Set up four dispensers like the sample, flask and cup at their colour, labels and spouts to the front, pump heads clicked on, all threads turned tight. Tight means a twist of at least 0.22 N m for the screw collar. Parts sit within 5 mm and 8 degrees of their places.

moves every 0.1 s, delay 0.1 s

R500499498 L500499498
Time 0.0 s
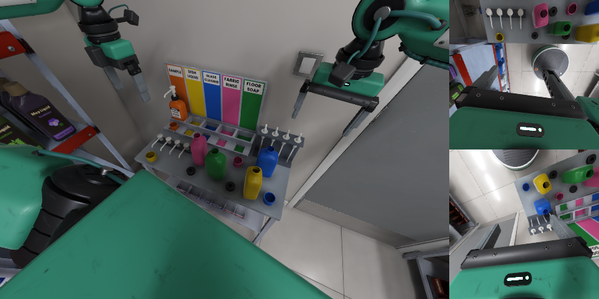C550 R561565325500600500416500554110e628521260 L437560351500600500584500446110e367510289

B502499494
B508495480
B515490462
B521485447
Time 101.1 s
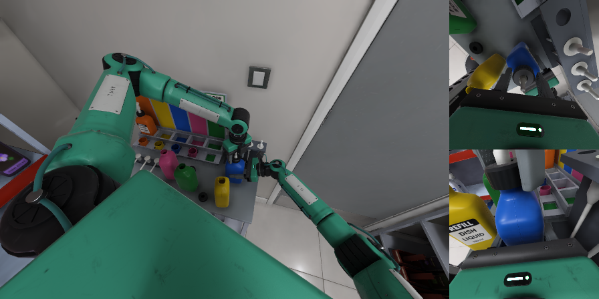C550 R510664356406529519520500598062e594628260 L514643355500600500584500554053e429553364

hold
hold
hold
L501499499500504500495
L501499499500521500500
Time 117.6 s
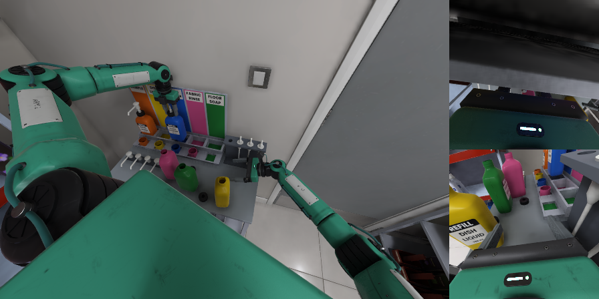C550 R510663356406529519520500598100e595628259 L432629418500600500596500473043e385552340

hold
hold
L501497498
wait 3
L503505502500501500500
L505513504500502499500
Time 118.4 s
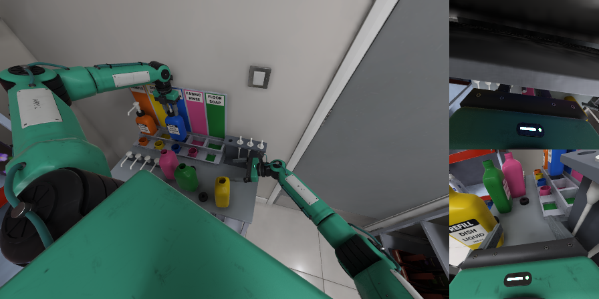C550 R510663356406529519520500598100e595628259 L432629418500600500596500473043e385552340

L505519503
L502520500
L500517498
L500514498501500500500
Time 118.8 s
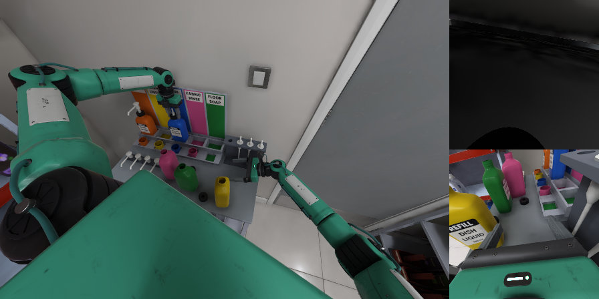C550 R510664356406529519520500598100e595628259 L434635419501600500596499471043e388553343

L501510498
L501507499
L500503499
hold
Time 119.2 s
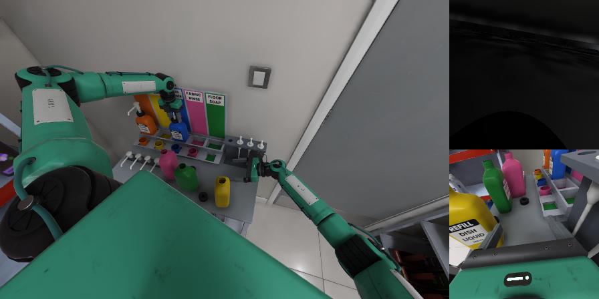C550 R510663356406529519520500598100e595628259 L434642419501600501596500471043e389554343

hold
L500499498
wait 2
L500500499
L499501500500500500516
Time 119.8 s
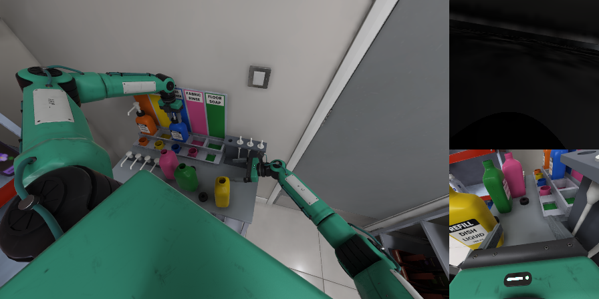C550 R510663356406529519520500598100e595628259 L434642419501600501596500471043e389554344

hold
hold
hold
R503498498
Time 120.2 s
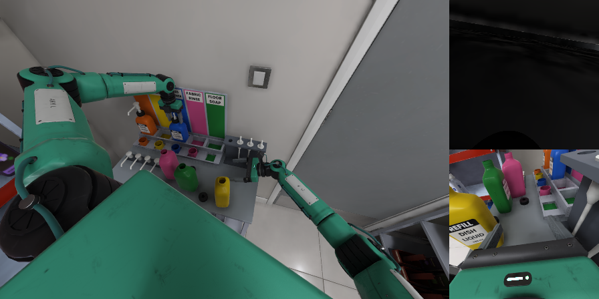C550 R510663356406529519520500598100e595628259 L433643420501600501596500471059e389554344

R514495496 L500497498
R525490494 L500493499
R525485492 L501482499
R514479490 L501472497
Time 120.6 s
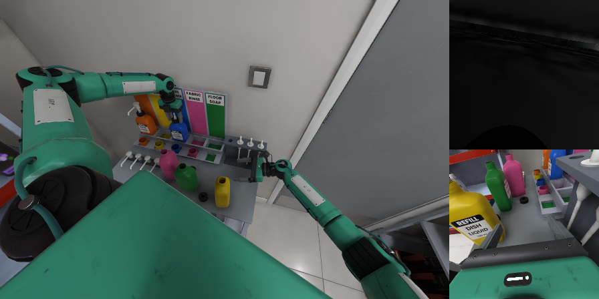C550 R517661354406529519520500598100e599627257 L433641420501600501596500471059e389554343

R497470489500501500500 L500473487
R484462489 L499482475
R475456488500501500500 L499492461499499500500
R473454487 L499498451
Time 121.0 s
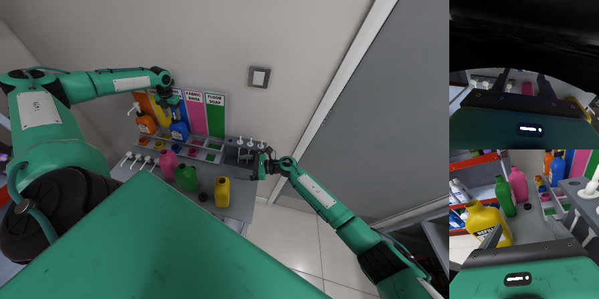C550 R516650351407530520521500598100e606625255 L433633415501600501596500471059e383554339

R473451488500501501500 L499501445
R474451491 L500501444500499500500
R475450498501501501500 L500502443
R476452506501501500500 L500502443499499500500
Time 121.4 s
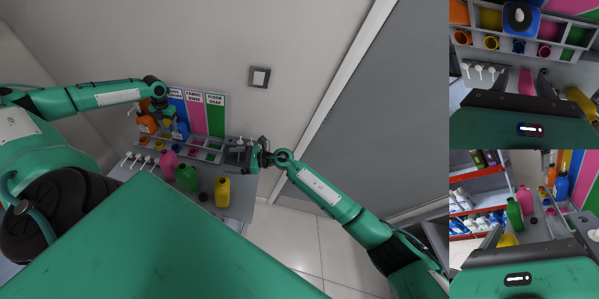C550 R503629347407529521523500597100e611618259 L433633392500600501596500473059e372559326

R481459517500501500500 L499502445e482513468
R488472525500501500500 L500501449e484513470
R493495525500502501500 L500501458499499500500e488512475
R496517520 L500500468e492507482
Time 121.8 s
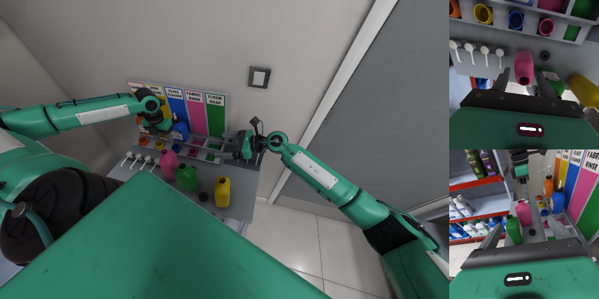C550 R497615353407530523524500597100e608609269 L433634372500600500596500474059e364564312

R498538511500501500500 L501499482
R499549505
R500555501501502500500
R501555499
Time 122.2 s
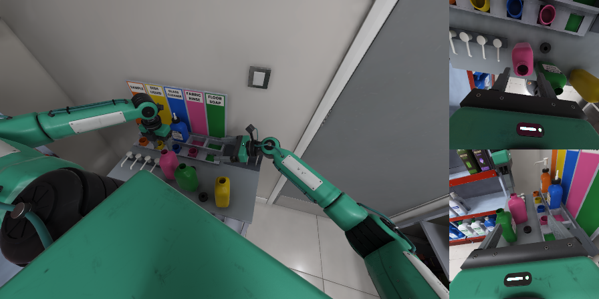C550 R495628360407529524525501597100e600615269 L433634364500600500597500475059e362566307

R501553498
R500549498500501499500 L500499498
R500540498
R500529498
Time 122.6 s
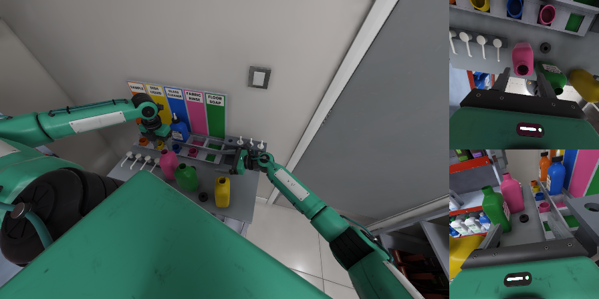C550 R495653360408529526527500596100e592626264 L433634364500600500597500474059e362566307

R500515499
hold
hold
hold
hold
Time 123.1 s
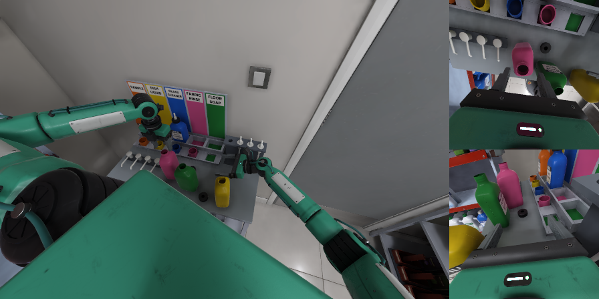C550 R495659360408529526527500596100e588629263 L433635364500600499597500474059e362566307

L499512497
L498524496501501500500
L498525496
L499517498
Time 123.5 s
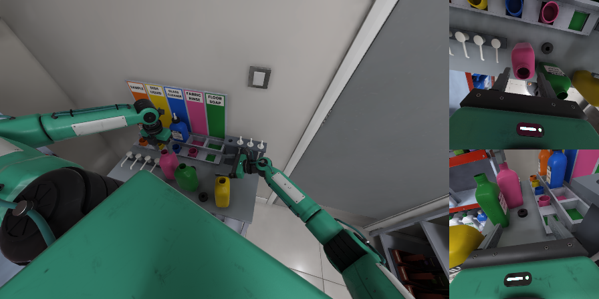C550 R495659360408529526528500596100e588629263 L433641363500600500596500474059e362566307

L500508499
hold
hold
L500499498500500500466
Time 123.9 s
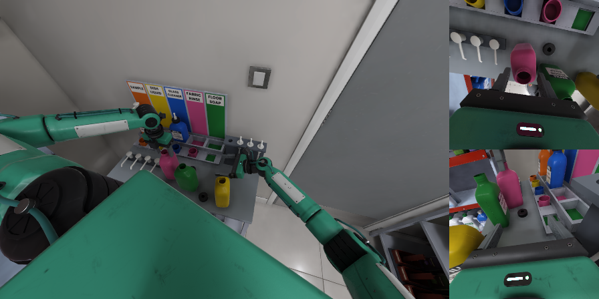C550 R495659360408529526528500596100e588629263 L433645363500600500596500474059e362565308

hold
hold
hold
hold
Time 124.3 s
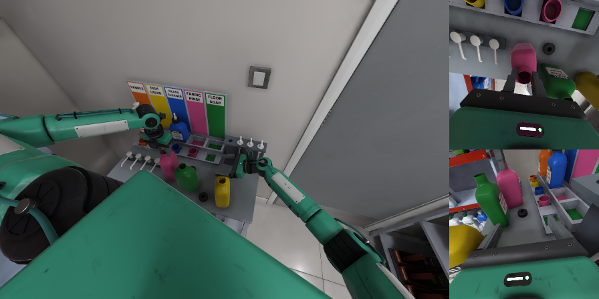C550 R495659360408529526528500596100e589629263 L433645363500600500596500474031e362565308

hold
L501498499
L501497499
L500493499500499500500
L500481499500498500500
L501468499500495500500
L502461500500490500500
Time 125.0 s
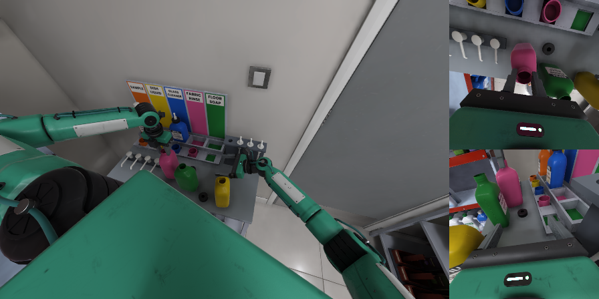C550 R495659360408529526528500596100e588629263 L432642363500600500597500475031e362565307

L504461503500484500500
L506468507500481500500
L509476510500481500500
L511485513500481500500
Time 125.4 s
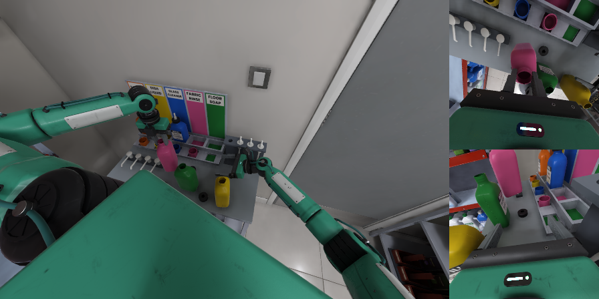C550 R495659360408529526528500596100e589629263 L434628365500600500600500491031e362565307

L512492515500481500500
L513499513501482500500
L514502510501482500500
L516505507501482500500
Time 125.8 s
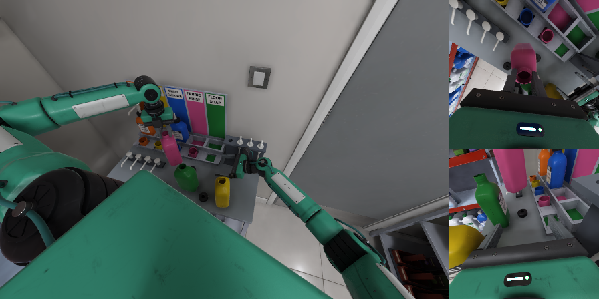C550 R495659360408529526528500596100e588629263 L438623371500600500598500519031e365562315

L520506504500481500500
L524508501500481500500
L528509498500481500500
L532510494500481500500
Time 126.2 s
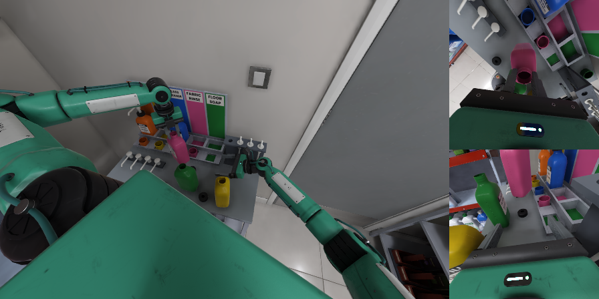C550 R495659360408529526528500596100e589629263 L447626374500600500588500547031e370559323

L536511491500481499500
Re498500502 L541513488501481499500e527490531
L543514486501481500500
L543514485500482500500
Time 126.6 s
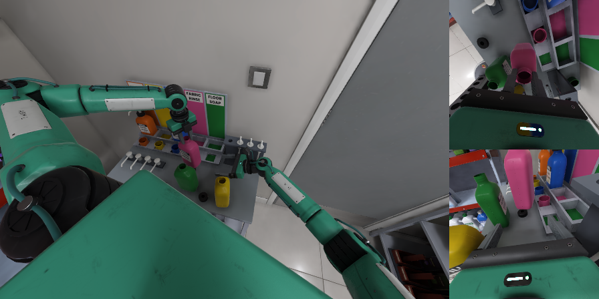C550 R495659360408529526528500596100e589628263 L461632371500600500572500570031e379556334

L541514484500484499500
L531510487500487499500
L521506490500490500500
L510502494
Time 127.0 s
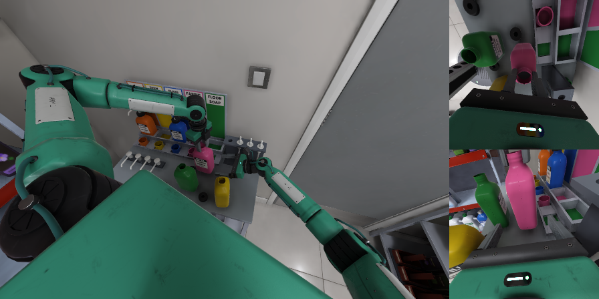C550 R495659360408529526528500596100e588628263 L477638366500600500554500584031e391554346

hold
L500498499500500499500
hold
hold
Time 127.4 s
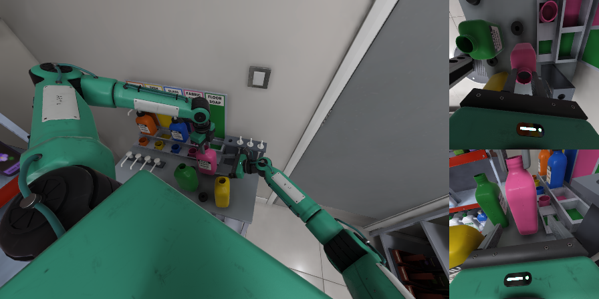C550 R495659360408529526528500596100e588628263 L480638365500600500550500587031e394554348

hold
L501508498500501501500
L501517498500503501500e508502506
L500517498e506500505
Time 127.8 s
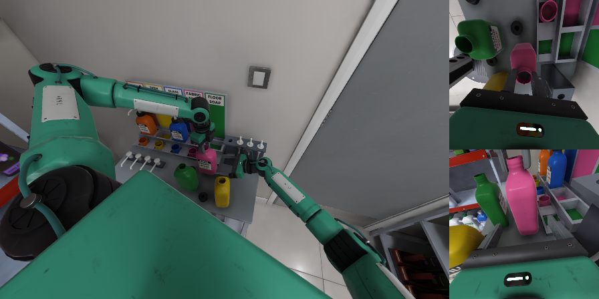C550 R495659360408529526528500596100e588628263 L480640365500600500550500586031e394554348

L500510499
L500504498
hold
hold
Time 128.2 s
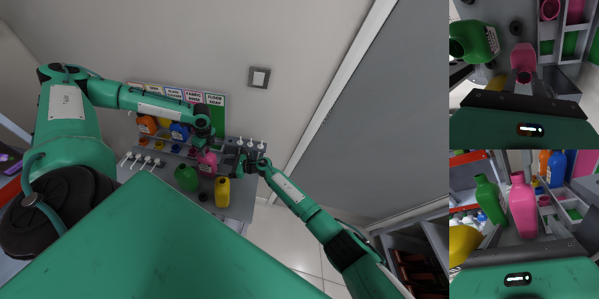C550 R495659360408529526528500596100e588629263 L480645365499600500552500585031e396554349

L500501499500500500500
hold
hold
L500502499500500500521
hold
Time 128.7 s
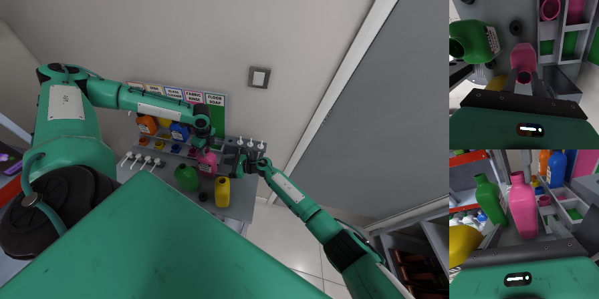C550 R495659360408529526528500596100e588629263 L480645365500600500552500585031e396554349

hold
hold
hold
L501496498
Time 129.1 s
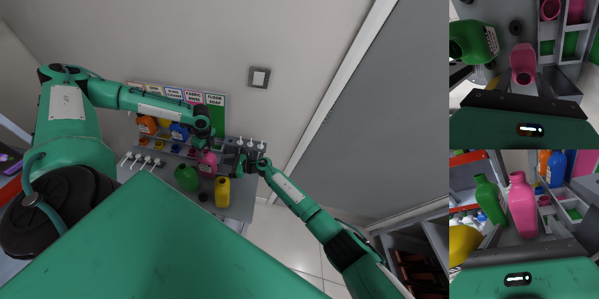C550 R495659360408529526528500596100e588628263 L480646364500600500552500585052e396555349

L501493499
L500484499
L500475499500502500500
L500477498500507500500
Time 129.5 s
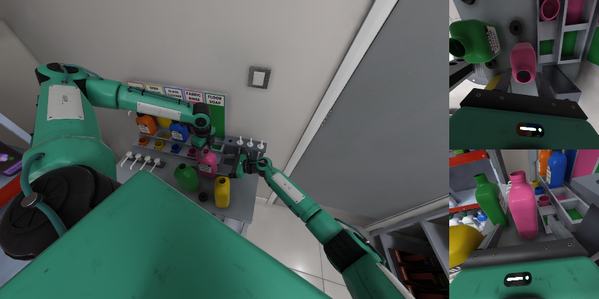C550 R495659360408529526528500596100e588628263 L480643364500600500552500585052e395554349

L501484499500513500500
L501488499500517500500
L502489500500519500484
L503489500500519501500
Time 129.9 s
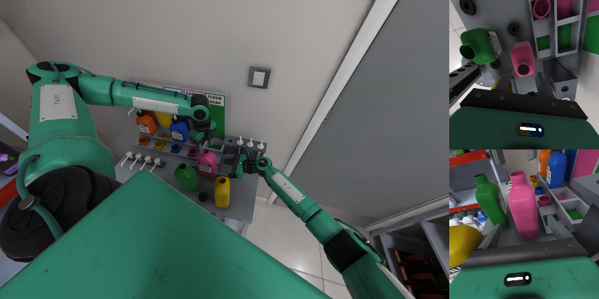C550 R495659360408529526528500596100e588628263 L480635365500600500565500576052e393553347

L504489500500519501500e504494503
L504489500500520500500e503493502
L504490500500520500500
L505491500501519500500
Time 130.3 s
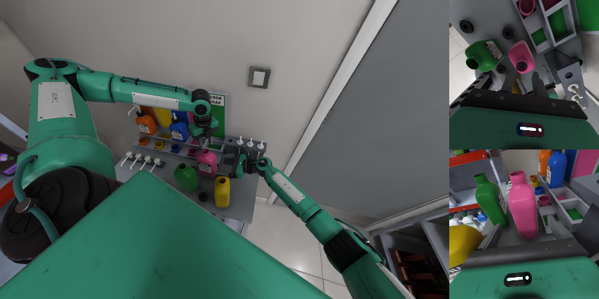C550 R495659360408529526528500596100e588628263 L481631365500600500584500554036e394551348

L506492500501519500500
L507492501500520500500
L508493502500520500500
L509493502500519500500
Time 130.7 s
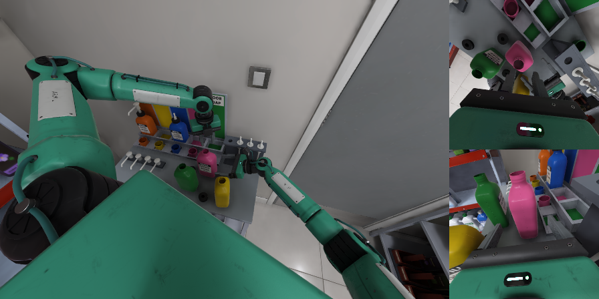C550 R495659360408529526528500596100e588629263 L483628366500600501595500532036e396550349

L509494501500519500500
L509494501500519500500
L510495502500519500500e510495506
L510495503500519500500e511493506
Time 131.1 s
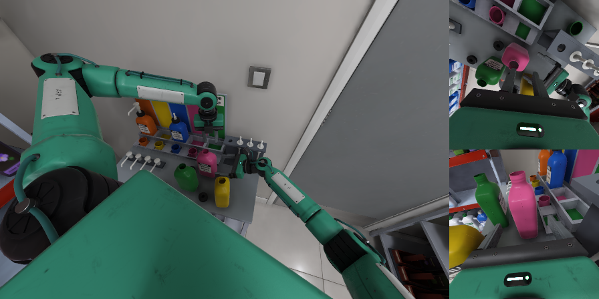C550 R495659360408529526528500596100e588629263 L487626367500600500600500501036e399549351

L511496503500519500500
L512497503500520500500
L513497503501520500500
L514498503501519500500
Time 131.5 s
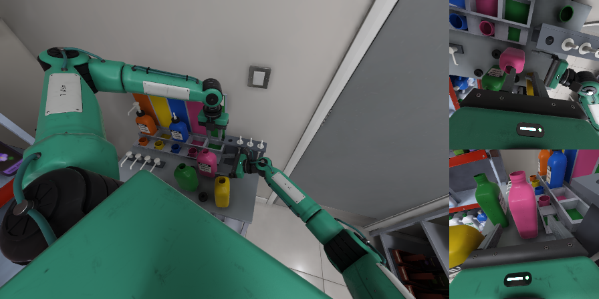C550 R495659360408529526528500596100e588628263 L492624369500600500596500473036e403546353

L514498503500519500500
L515499504500519500500
L516499504500519500500
L516500504500520500500e519496508
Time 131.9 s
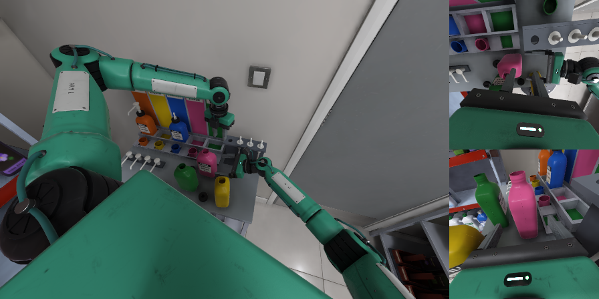C550 R495659360408529526528500596100e588628263 L497624371500600500585500447036e409546356

L516501504500520500500
L517501505501519500500
L517501505501519500500
L516501505500519500500
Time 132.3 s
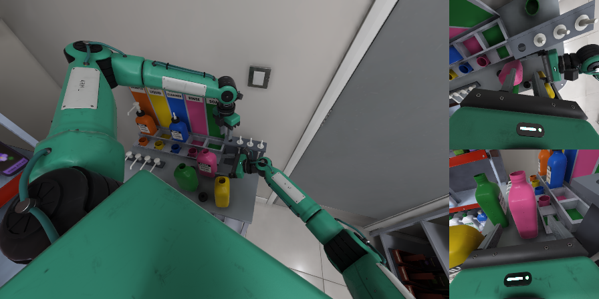C550 R495659360408529526528500596100e588628263 L504624374500600500566500425036e416545359

L516501504500519500500
L515501504501519500500
R498499499 L515502503501520500500e519500506
R486500504 L515502503500520500500e517499505
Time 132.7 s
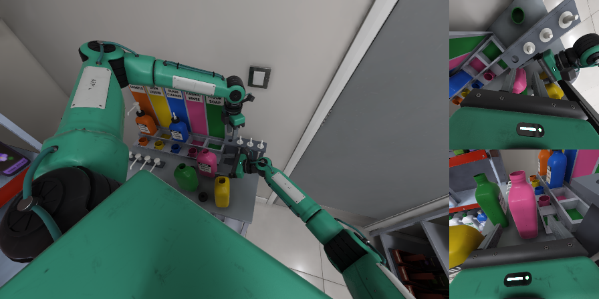C550 R495659360408529526528500596100e588628263 L510625376500600500546500411036e423546361

R473502509500501500500 L515501504500519500500
R464506511 L514501504500518500500
R464508510 L513501504500518500500
R471508507500500500500 L511501502500515500500
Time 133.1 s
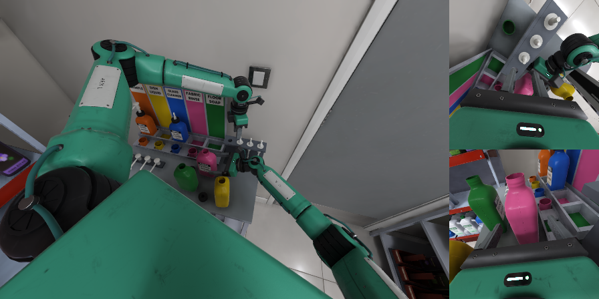C550 R485660363408529527528500596100e579628267 L517627378500600500517500401036e429546363

R480506504 L509500501501510500500
R490502502 L506499500501505500500
hold
hold
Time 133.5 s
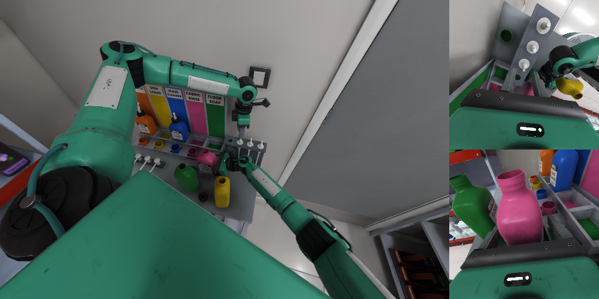C550 R476663366408529527528501596100e569627270 L521627379500600500500500400036e433546364

R501499498500500500460
R501499498500500500460
R500499498500500500461
R500498499
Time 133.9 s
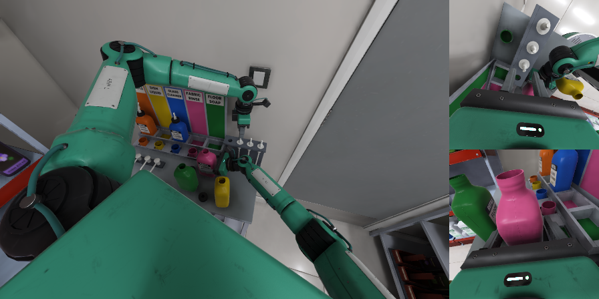C550 R476663366408529527528501596075e569627270 L521627379500600500500500400036e433546364

hold
hold
R500498498500500500495
hold
hold
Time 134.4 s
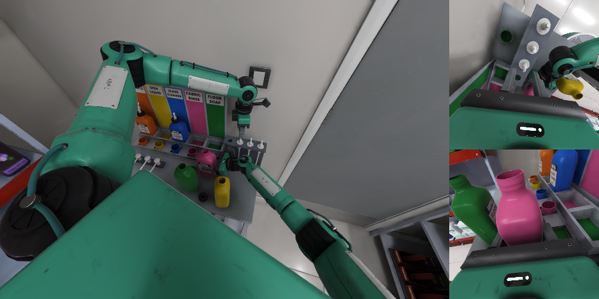C550 R476663366408529527528501596062e569627270 L521627379500600500500500400036e433546364

R501499499
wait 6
R500498498
hold
hold
hold
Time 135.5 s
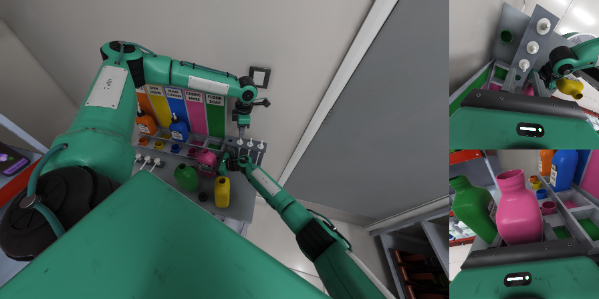C550 R476663366408529527528501596062e570627270 L521627379500600500500500400036e433546364

L500511498500501500500
L501522498e506508502
L501526498
L501522499
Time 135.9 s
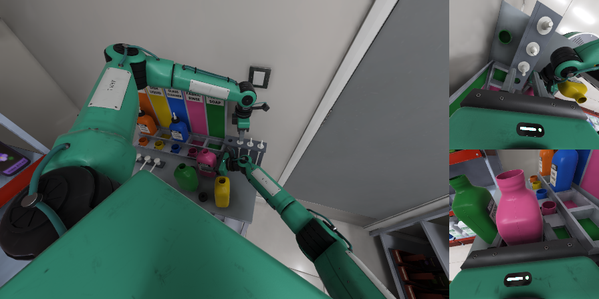C550 R476663366408529527528501596062e570627270 L521633379500600500500500400036e434548364

L500517498500500500500
L500511498
L500505499
L500501499
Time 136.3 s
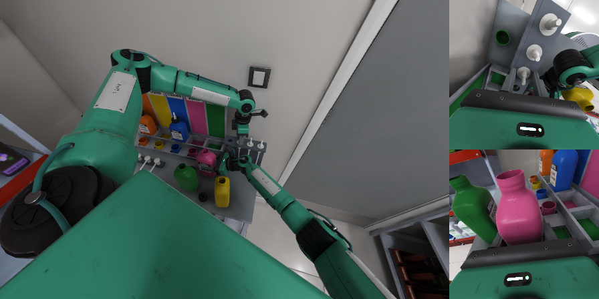C550 R476663366408529527528501596062e570627270 L521640379500600500500500400036e435551365

hold
L500499498500500500473
hold
hold
hold
